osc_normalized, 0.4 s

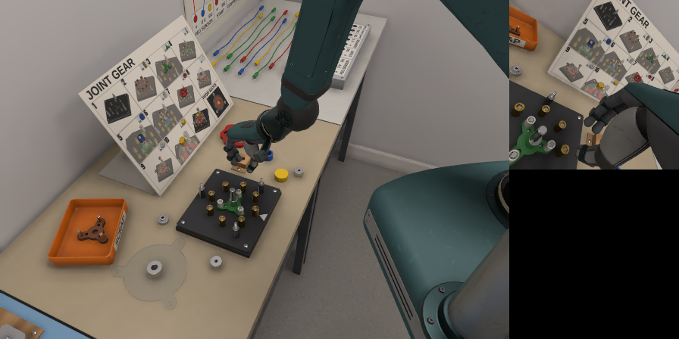R 436 333 120, 2 3 -100, 77 63 4, 26, tips 14 26 124, 23 67 126, 7 67 125. Base. Camera -177 401 733, 69 -11 -72, -15 -99 1

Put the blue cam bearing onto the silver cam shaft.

[0.465, -0.304, -0.154, -0.020, 0.025, -0.237, 0.45, 0.000, 0.000, 0.000, 0.000, 0.000, 0.000, 0.000, 0.000, 0.000, 0.000, 0.000, 0.000]
